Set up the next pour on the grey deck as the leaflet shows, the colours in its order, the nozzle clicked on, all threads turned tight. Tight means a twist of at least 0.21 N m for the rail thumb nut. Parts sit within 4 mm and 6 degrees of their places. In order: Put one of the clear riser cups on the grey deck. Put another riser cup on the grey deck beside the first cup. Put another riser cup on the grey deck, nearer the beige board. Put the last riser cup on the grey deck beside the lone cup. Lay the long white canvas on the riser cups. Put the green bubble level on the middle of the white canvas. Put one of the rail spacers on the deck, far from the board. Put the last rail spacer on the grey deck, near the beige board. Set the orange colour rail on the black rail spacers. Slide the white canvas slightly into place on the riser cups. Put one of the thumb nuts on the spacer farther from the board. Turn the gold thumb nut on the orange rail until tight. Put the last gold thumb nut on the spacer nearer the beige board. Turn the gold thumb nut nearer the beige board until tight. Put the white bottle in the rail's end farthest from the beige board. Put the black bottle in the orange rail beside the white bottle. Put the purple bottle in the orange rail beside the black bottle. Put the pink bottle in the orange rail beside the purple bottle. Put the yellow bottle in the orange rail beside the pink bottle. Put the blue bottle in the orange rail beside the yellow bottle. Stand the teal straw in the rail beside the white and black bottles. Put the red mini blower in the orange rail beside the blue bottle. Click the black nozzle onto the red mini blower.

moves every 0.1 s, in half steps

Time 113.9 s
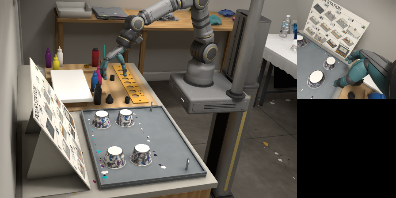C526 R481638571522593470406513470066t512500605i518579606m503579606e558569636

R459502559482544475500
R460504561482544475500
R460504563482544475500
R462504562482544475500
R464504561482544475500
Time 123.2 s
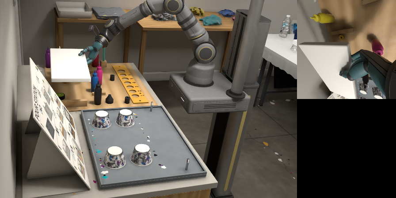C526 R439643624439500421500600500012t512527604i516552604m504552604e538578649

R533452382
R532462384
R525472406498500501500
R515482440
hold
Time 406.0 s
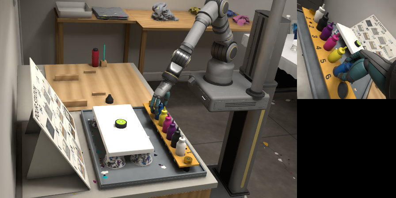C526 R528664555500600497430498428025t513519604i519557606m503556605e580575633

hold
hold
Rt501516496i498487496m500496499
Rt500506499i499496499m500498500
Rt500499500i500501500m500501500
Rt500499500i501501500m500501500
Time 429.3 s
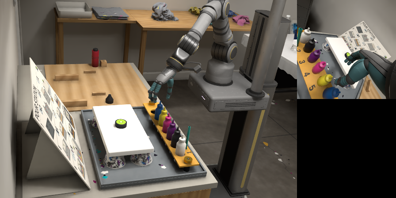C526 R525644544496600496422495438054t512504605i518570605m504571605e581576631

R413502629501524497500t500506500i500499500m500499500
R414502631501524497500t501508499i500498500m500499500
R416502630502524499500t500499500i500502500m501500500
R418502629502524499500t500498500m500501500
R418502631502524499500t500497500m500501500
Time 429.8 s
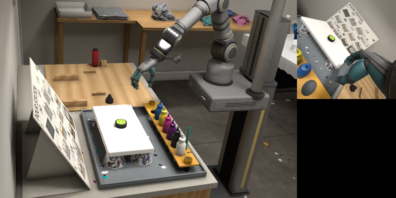C526 R509645569497600497413496451050t513508605i518570605m504571605e581572640

R418502631501524497500
R421502632499522498500
R422502634500522500500
R424502635500522500500
R424500635502522499500
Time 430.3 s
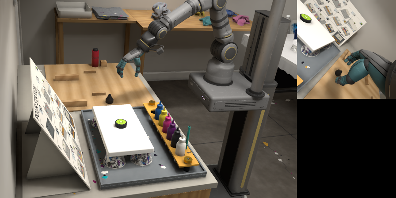C526 R494645594497600497406497465051t513508605i518571605m504571605e579571648

R427502636502522499500
R427502636502522499500
R430502637502522499500
R430502637501524497500
R432502639501524497500
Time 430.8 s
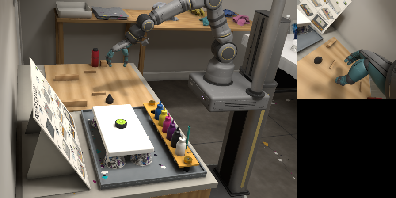C526 R480645620498600499402498479051t513508605i518571605m504571605e575572653

R432502639500524500500
R435502640500524500500
R437502639500524500500
R437504639502524499500
R437504639502524499500
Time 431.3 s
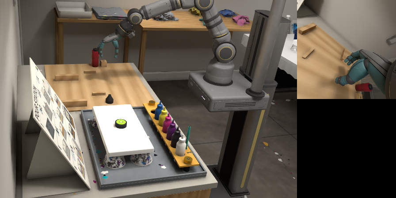C526 R467646647499600499400499495051t513508605i518571605m504571605e568576660

R437504641502524499500
R437502641500524500500
R439502640500524500500
R439504640500524500500
R439506640502524499500
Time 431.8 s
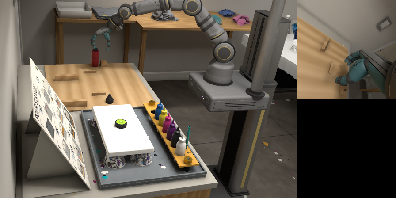C526 R455647674500600499401500511051t513508605i518571605m504571605e558584667

R442510637502524499500
R452524612502520499500
R466536582501516502500
R480532547
R490520523
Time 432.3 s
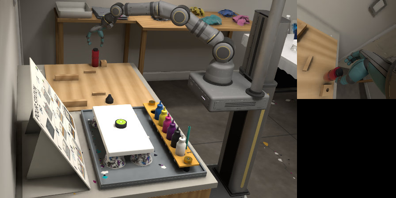C526 R446651695500600500403500524051t513508605i518571605m504571605e548599674

hold
hold
hold
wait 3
R501500497
hold
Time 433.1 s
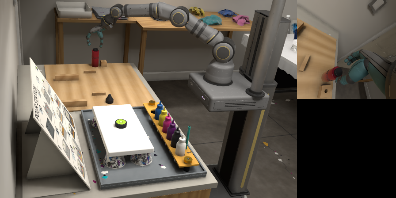C526 R445652696500600500403500524051t513508605i518571605m504571605e548600674

hold
hold
hold
R504512499
R506526498501500497500
R506544500
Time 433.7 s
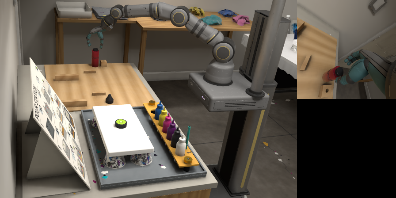C526 R446654695500600500403500524051t513508605i518571605m504571605e548599674

R504554500
R503556501500500500500
R502554499
R500536500
R500520500
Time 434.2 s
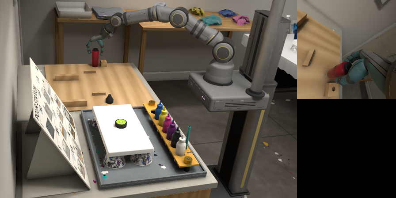C526 R446664695501600500403500524051t513508605i518571605m504571605e547601674

hold
hold
hold
R500500500t500502500i500497500m500497500
Rt500504500i500495500m500495500
Rt500504500m500495500
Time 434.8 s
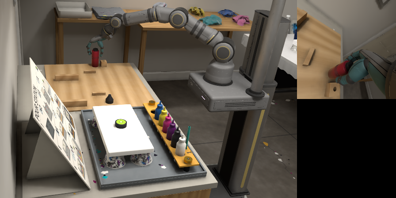C526 R446665695500600500403500524047t513509605i518569605m504569605e547601674

Rt500504500i500495500m500495500
Rt500504500i500495500m500495500
Rt500504500i500495500m500495500
Rt500504500i500495500m500495500
Rt500505500i500494500m500495500
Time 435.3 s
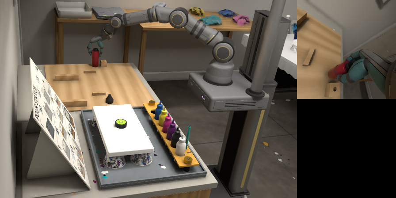C526 R446665695500600500403500524035t513514605i518562606m504561605e547601674

Rt500500499i500499500m500497500
Rt500508499i499495499m500498499
Rt501516496i499491497m500496498
Rt501523495i499487497m500494498
R500494500t502521495m500494498
R501468497t502521495i500486497m500493498
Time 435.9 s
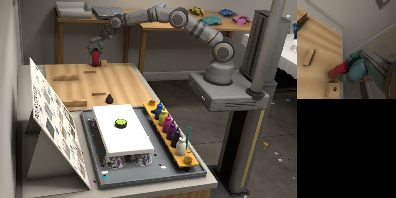C526 R446665695500600500403500524031t513516604i517560605m503560605e547601674

R503438490500498500500m500492498
R515420462500492500500
R527422427500482500500
R542444393500474500500
R549464373500470500500e552426473
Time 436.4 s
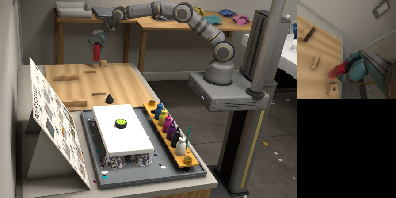C526 R449653687500600500402500518031t513516605i518560606m503559605e552592671

R553480363500468500500e552432473
R556486359499468498500e549442472
R558488359499466498500
R559490361499468498500
R562490362499468498500
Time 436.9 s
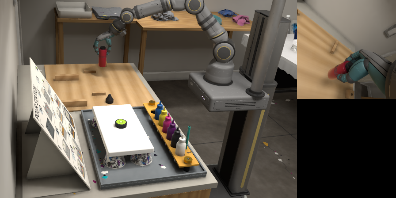C526 R460650660500600501400500496031t513516605i518560606m503559605e561581665

R564490363499470498500
R564490363500470500500
R567490364500470500500
R569490365500470500500
R572490366499472498500
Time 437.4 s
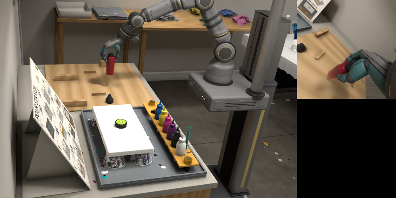C526 R473648633500600501403500476031t513516605i518560606m503559605e569574659

R575492369499472498500
R578492370499472498500
R581492373497472499500
R584490374498472501500
R587490377498472501500
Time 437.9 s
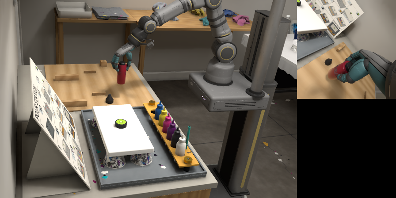C526 R488647608500600500409500458031t513516605i518560606m503559605e576571654

R590490380500472500500
R594490383499472498500
R599490386499472498500
R602492389499472498500
R604492392500472500500
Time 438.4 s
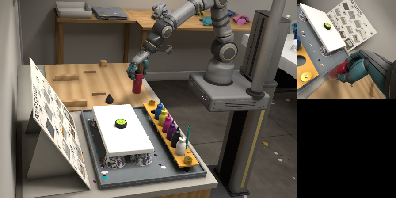C526 R506645585500600500418500442031t513516605i518560606m503559605e582569649

R607496395500470500500
R604504403500472500500
R581528427500478500500
R551548456499486498500
R523546482
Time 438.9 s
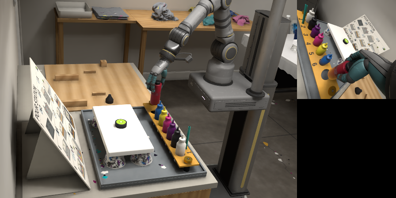C526 R524648568500600501429500429031t513516605i518560606m503559605e584569645

hold
hold
hold
R499500503
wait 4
R497500503
hold
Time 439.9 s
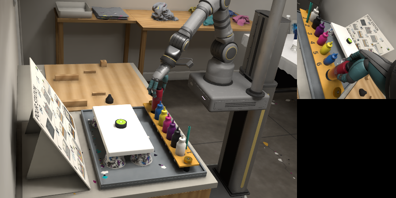C526 R525652567500600500430500429031t513516605i518560606m503559605e583570644

hold
R499498503
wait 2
R501502502499500503500
R500506500497500503500
R500510500
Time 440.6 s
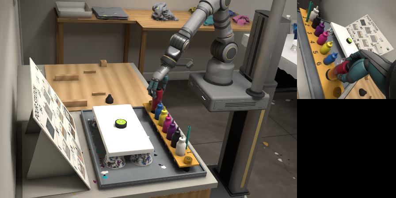C526 R525652567499600500430499429031t513516605i518560606m503559605e584570644

R500512500
R501516502
R501520502
R499526503
R499534503
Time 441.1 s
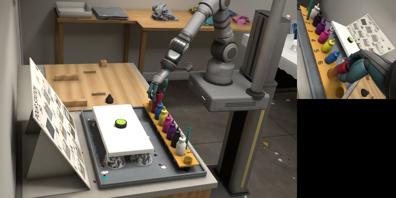C526 R525656567499600499430499429031t513516605i518560606m503559605e583570643

R498538501
R498540501
R500530500
R499522503
hold
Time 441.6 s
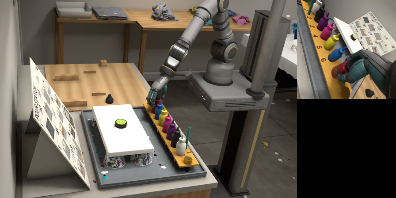C526 R525663567499600499430499429031t513516605i518560606m503559605e581572640

R499504503
hold
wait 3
Rt501516496i499489497m501494498
Rt500505499i499496499m500498499
Rt500499500i500501500m500501500
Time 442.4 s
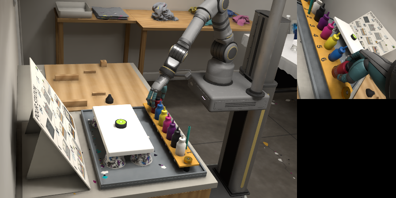C526 R525663567499600499430498429033t513515604i518560605m503560605e581572640

Rt500499500i500502500m500502500
Rt500499500i501502500m500502500
Rt500498500i500502500m500502500
Rt500495500i500506500m500506500
Rt500494500i500507500m500508500
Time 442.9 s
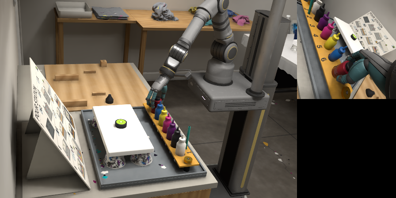C526 R525663567499600499430498429042t513511605i518566606m503565606e581572640

Rt500497500i500506500
hold
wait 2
R499494503
R497468503
R488440507500502500500
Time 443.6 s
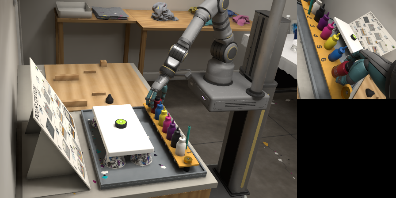C526 R525662567499600499430499429049t513509605i518570606m503570605e581572640

R454430520500508500500
R419440534500516500500
R387466551501522497500
R372490563501526497500
R365508573501528497500
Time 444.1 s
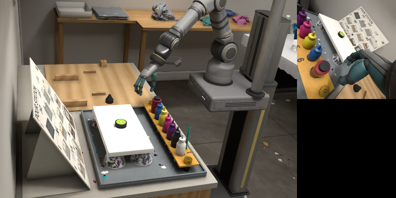C526 R511653574500600500423499436049t513509605i518570606m503570605e578572644

R366514579500530500500
R368516584501530502500
R373518587501530502500
R380530588501530502500
R393544583500528500500
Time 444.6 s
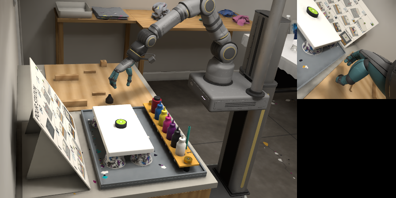C526 R486656589500600500412500452049t513509605i518570606m503570605e567578645

R423562561500520500500
R455570537500512500500
R481556516
hold
hold
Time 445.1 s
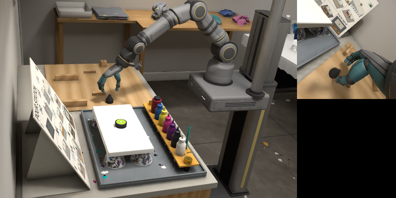C526 R476667597500600500408500460049t513509605i518570606m503570605e560584644

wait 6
R500498500
hold
hold
R501522502
R501546502
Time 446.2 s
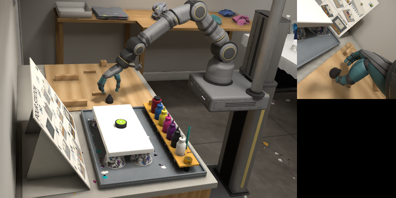C526 R476667597500600500408500460049t513509605i518570606m503570605e559585644

R503566501
R501566502
R503548501
R501526502
hold
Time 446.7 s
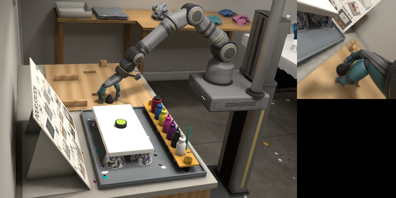C526 R476678597500600500408500460049t513509605i518570606m503570605e557588641

hold
hold
Rt500504500i499498500m500497500
Rt500506500i499495500m500495500
Rt500506500m500495500
Rt500505500i500495500m500495500
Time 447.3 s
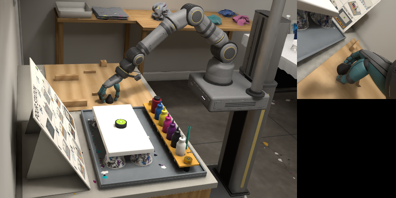C526 R476679597500600500408500460040t513514605i517566606m503566606e557589641

Rt500504500i500494500m500494500
Rt500504500i500494500m500495500
Rt500504500i500494500m500494500
Rt500499500i500499500m500494500
Rt500501499i500498499m500499499
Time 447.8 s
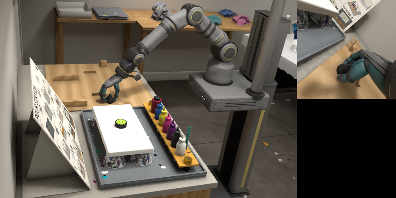C526 R476678597500600500408500460031t513516605i517560606m503559606e557589641

Rt501514497i500491498m500497498
Rt502524494i500485496m501495498
Rt502520495i500487497
R500496500t502521494i499485496m501493498
R505472496t502522494
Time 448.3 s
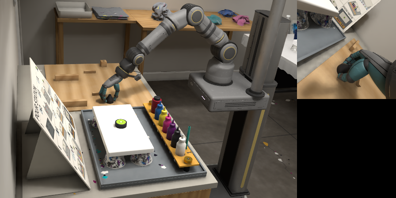C526 R476679597500600500408500460028t513519604i518559605m504559605e557589641

R513444490500496500500
R538424470500490500500t502523493i499484495m500492497
R564422451500482500500
R588426433500478500500t502524492e553450509
R600432426500474500500i499483495
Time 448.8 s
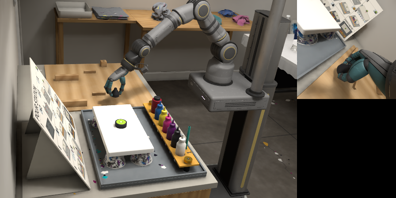C526 R484667591500600500411500454027t513519604i518559605m503558605e563581643

R607436428500474500500t503527491i499481494m501491497
R610438429500474500500t503529489i499480493m501490496
R615440431500474500500
R616440435499474498500
R618442438499474498500
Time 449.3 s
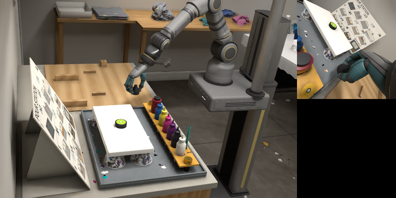C526 R505655577499600500421499439027t513519604i518559605m504558605e575573644

R615444444499476498500
R600462454500480500500
R581482466500484500500
R551498482
R525502492499494498500
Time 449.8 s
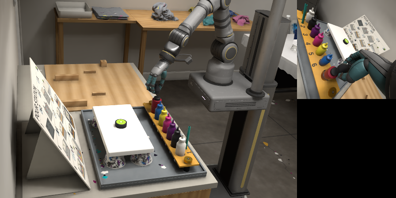C526 R524648568499600500429499429027t513519604i518559605m504558605e584569646

hold
R500500500
hold
hold
R501502502497500499500
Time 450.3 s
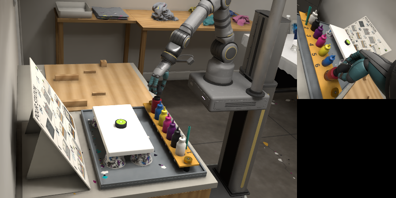C526 R525648567500600499430499429027t513519604i518559605m504558605e584569646

R501508504496500500500
R501514504
R501518504
R501522502498500501500
R500522500
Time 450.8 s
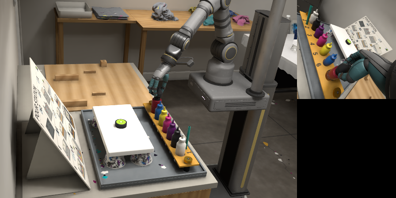C526 R526651567500600497430498429027t513519604i518559605m504558605e584569646

R501520502
R499514503
R499512503
R498512501
R498514501
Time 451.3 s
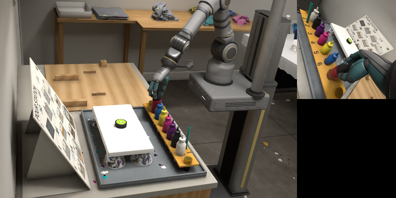C526 R526654567499600497430497429027t513519604i518559605m504558605e583570645

R498516501
R499518503
R499520503
R499522503
R499524503
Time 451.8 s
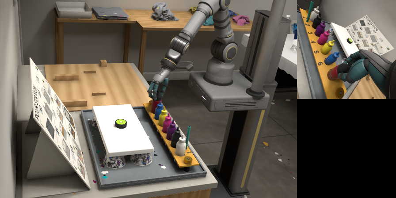C526 R526655567499600497430497429027t513519604i518558605m504558604e583570644

hold
Rt504529489m500491497
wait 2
R499508503
R499502503
R499494503
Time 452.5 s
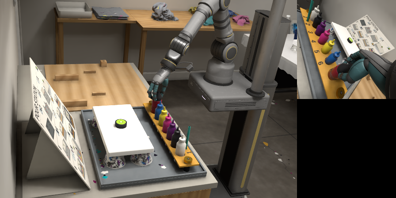C526 R526656567499600497430497429027t513519604i518558605m503558604e583570644

R499488503
hold
R498490501
hold
hold
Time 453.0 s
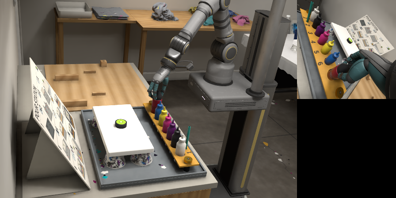C526 R526654567499600497430498429027t513519604i518558605m503558605e583570644

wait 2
R499500503
R499502503
R499504503
R498504501
R498504501
hold
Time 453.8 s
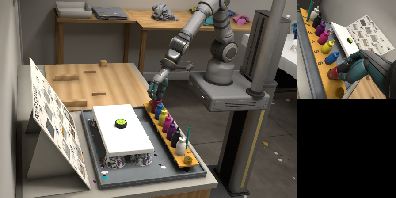C526 R526655567499600497430498429027t513519604i518558605m503558605e583570644

hold
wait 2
Rt503522493i499484495m501493498
Rt501508499i499494499m500498500
R501498502t500499500i500501500m500501500
Rt500499500i500501500m500501500
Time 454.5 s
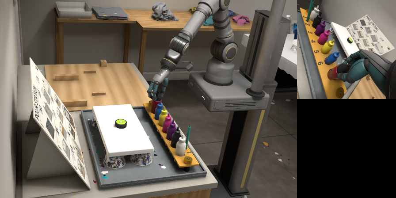C526 R526655567499600497430497429029t513518604i518559605m503559605e583570644

Rt500499500i500502500m500502500
Rt500499500i500502500m500502500
Rt500494500i500505500m500506500
Ri500506500m500506500
Rt500497500i500503500
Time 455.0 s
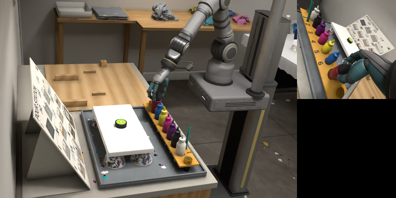C526 R526655567499600497430498429040t513513604i518565606m503565605e583570644

hold
Rm501500500
hold
R498494501t499500500
R498470501
R498440501
R499410503
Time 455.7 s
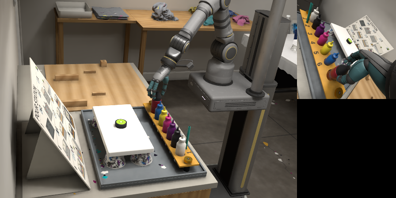C526 R526652567499600497430497429042t513512604i518566606m504566605e584569645

R499392503
R499380503
R501378502
R501390502
R501408502
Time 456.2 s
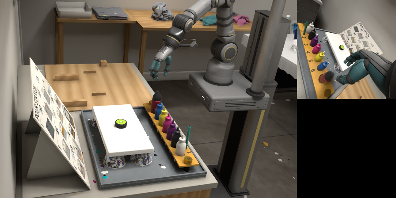C526 R526630568499600497430497429042t512512604i518566606m504566605e590567650

R498440501
R498466501
hold
hold
hold
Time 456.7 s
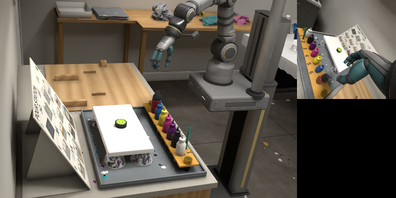C526 R526622567499600497430498429042t512512604i518566606m504566605e591566650

hold
hold
hold
R496502501
hold
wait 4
